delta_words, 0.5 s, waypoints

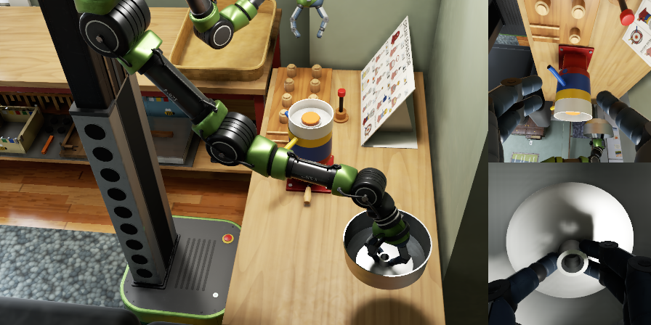R 253 1244 842, -2 100 1, -78 -2 63, 18, tips 0 -17 144, 12 18 146, -12 18 146. L 123 1109 1666, -9 81 -58, 99 -1 -16, 55, tips 0 37 146, 12 -36 146, -12 -36 147. Base. Camera 2190, -6 72 70, 100 9 0

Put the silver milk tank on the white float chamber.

R left 50 up 71 away 168 close 15t500528486i500476489m500476489 L up 1 away 1 tipaway 0 open 1t500500500i500500500 B500500500
